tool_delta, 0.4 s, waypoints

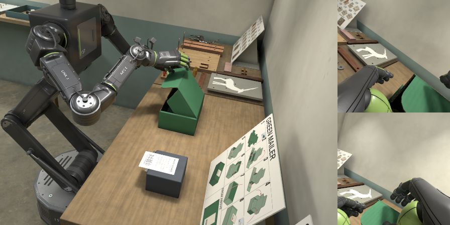R 91 468 1099, 50 73 46, 81 -59 6, 46, tips 15 16 124, 21 77 125, 4 77 125, -13 77 122, -27 80 109. L 108 545 1160, 58 46 -68, -76 2 -64, 96, tips 15 12 123, 21 -106 124, 4 -106 125, -12 -107 122, -28 -104 102. Base. Camera 1507, 5 54 84, 99 -10 0

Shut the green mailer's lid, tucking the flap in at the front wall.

R500500500500500500501t499500501i500500499m500501501 L500482479472493521500t500500500i500500500m500500500r500500500l500500500 B500500500
